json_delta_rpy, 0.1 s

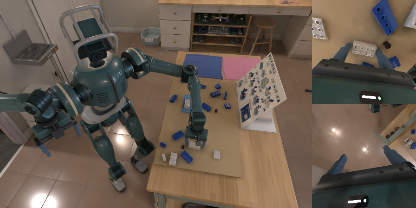R 339 -340 378, 0 0 -100, 0 100 0, 110. L 544 191 29, -1 1 -100, -86 -52 0, 78. Base. Camera 913 -365 1008, -54 45 -71, 68 74 -5

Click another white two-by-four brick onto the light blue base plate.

{"left": {"grip": 0.34}}
